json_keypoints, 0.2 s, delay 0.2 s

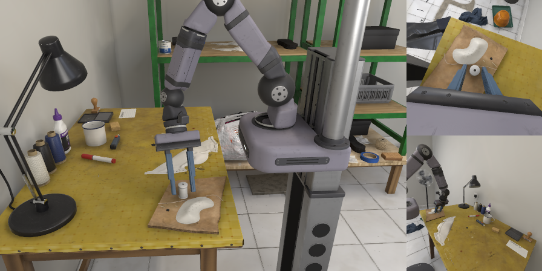R 339 112 36, -10 49 -87, 98 19 0, 46. Camera 317 886 563, -4 -91 -42, -100 5 0
{"arm": {"points": [350.7, 53.4, 139.8, 306.8, 105.6, 35.9, 371.2, 118.3, 35.7]}}

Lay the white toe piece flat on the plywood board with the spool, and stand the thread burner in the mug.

{"arm": {"points": [354.4, 41.8, 166.3, 310.5, 94.1, 62.4, 374.9, 106.7, 62.2]}}
